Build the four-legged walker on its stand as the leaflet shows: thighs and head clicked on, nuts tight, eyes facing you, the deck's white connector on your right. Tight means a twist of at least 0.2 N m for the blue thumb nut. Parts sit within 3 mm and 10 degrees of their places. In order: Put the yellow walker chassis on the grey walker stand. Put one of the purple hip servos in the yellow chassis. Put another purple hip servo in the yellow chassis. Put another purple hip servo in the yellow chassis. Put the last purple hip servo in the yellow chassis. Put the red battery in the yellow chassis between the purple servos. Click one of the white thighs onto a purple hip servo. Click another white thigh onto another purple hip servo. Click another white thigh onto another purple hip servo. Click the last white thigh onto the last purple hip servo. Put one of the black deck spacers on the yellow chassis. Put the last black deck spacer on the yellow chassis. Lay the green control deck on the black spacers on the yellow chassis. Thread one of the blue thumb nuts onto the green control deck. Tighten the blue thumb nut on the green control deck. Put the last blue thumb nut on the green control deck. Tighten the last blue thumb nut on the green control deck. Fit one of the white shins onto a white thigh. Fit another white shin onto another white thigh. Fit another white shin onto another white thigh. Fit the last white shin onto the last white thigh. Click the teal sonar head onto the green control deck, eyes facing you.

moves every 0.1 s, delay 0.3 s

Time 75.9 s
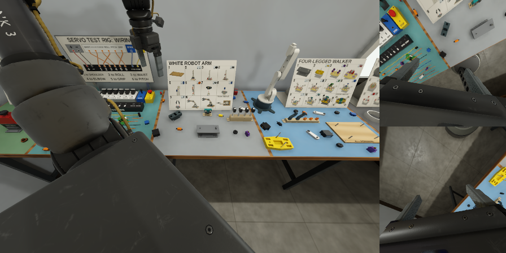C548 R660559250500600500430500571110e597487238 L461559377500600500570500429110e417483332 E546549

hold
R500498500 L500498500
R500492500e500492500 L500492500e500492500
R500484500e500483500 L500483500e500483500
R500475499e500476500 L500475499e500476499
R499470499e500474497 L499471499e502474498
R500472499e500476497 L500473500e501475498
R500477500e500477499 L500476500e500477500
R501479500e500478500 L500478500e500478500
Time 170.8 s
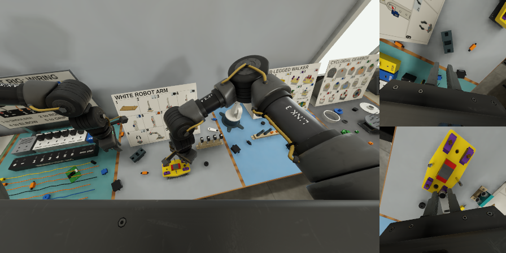C555 R493651306500600500416500555023e541554329 L418634314500600501547500412020e365541300 E500555

R501474500
R501475499
R501483500
R500493499
hold
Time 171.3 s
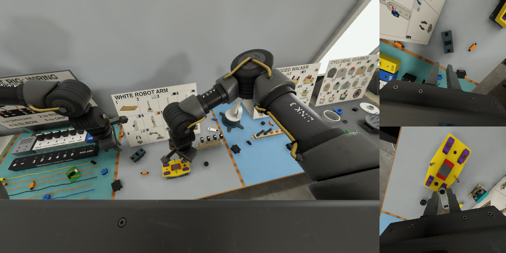C555 R493645306500600500416500555023e542550329 L418634314500600501547500412020e365541300 E500555

hold
hold
B500500502
B500500508
B500500518
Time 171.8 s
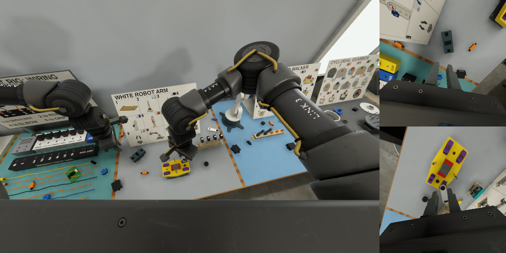C555 R493641305500600500416500555023e542546329 L418634314500600501547500412020e365541300 E500555

B500500529
L498500499 B500500538
B500500546
R499500500 L499500499 B500500554
L500500499 B500500562
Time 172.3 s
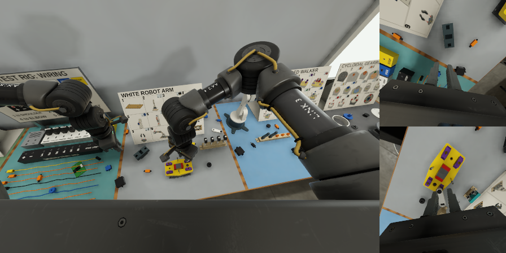C555 R493641305500600500416500555023e544546329 L418634314500600500547500412020e366541302 E500555

L500500499500499500500 B500500567
B499500574
R499500499 L499500499 B499500578
B499500582
B499500585
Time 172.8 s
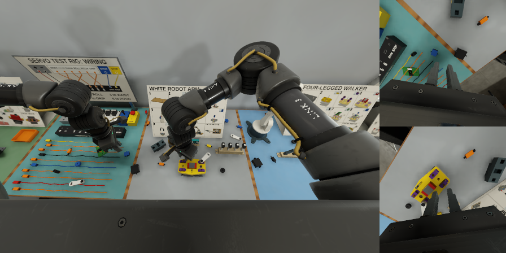C555 R493641305500600500416500555023e545546328 L418634314500600500547500412020e367541303 E500555

B499500585
B499500585
B499500584
B499500582
B500500579
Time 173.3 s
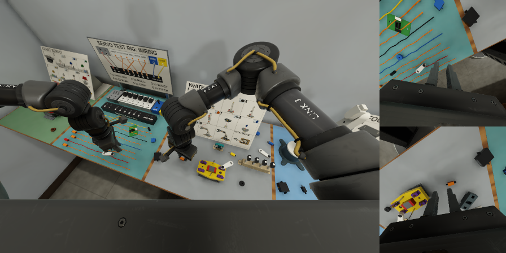C555 R493641305500600500416500555023e546546328 L418634314500600500548500412020e367541304 E500555

B500500573
B499500568
B499501562
B499501555
L501499500 B499501546
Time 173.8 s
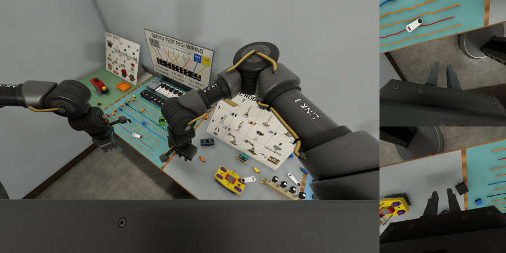C555 R493641305500600500416500555023e545546328 L418634314500600500547500412020e367541303 E500555

B499501538
B500501529
R502500500 B500501519
L502500501 B499501509
B497501498
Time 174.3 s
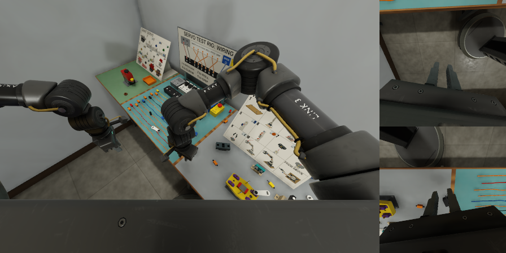C555 R493641306500600500416500555023e543546329 L418634314500600501547500412020e366541301 E500555

L502500500500501500500 B494501485
R501499500 B489501470
R502499500 L502499500 B484501457
B479502448
B476502441
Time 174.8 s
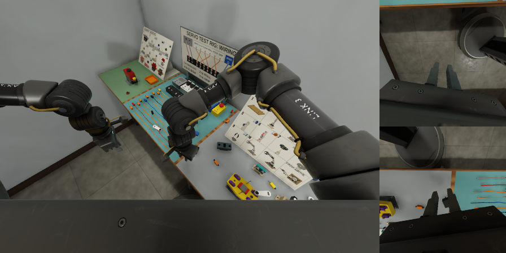C555 R493641305500600500416500555023e541546330 L419634314500600500547500412020e364541299 E500555

B473502435
R500500499 B472502431
R500500499500501500500 L500500500 B472502430
B473502432
B475501437
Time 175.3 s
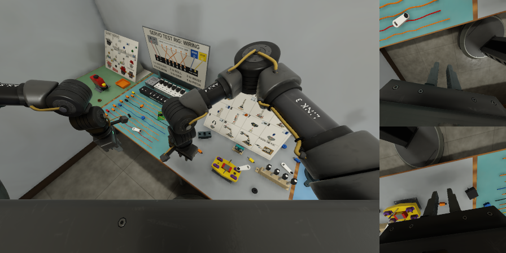C555 R493641306500600500416500555023e539546332 L419634314500600500547500412020e363541298 E500555

B478501444
B481501453
B486500465
L499500500 B491500478
R498500501 L498501500
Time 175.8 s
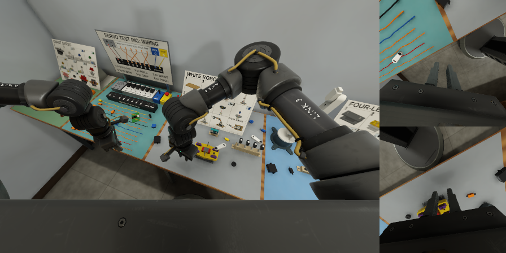C555 R493641306500600500417500556023e540546331 L419634314500600500547500412020e363541299 E500555

R498500501500499499500 L498501500e501496500
Le500496500
hold
hold
hold
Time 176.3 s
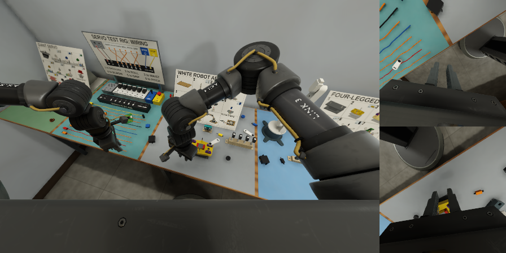C555 R493641306501600500417500555023e542546329 L419634314500600500547500412020e365540300 E500555

hold
hold
hold
hold
hold
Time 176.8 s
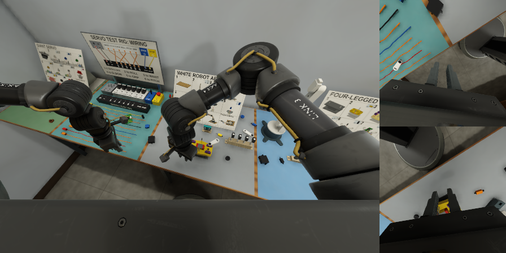C555 R493641306501600500416501555023e542547329 L418634314500600501547500412020e365540300 E500555

R509500503500505500500
R518500508500510500500
R533500515500518500500
R544501521500524500500
R554501525500530500500
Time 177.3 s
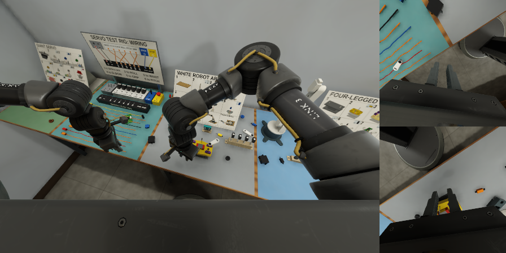C555 R495641306501600500419501558023e543547330 L419634314500600501547500412020e365540300 E500555

R558501526500532500500
R560500527500534500500
R561500527501534500500
R560501527501534500500
R559501526500533500500e560498484
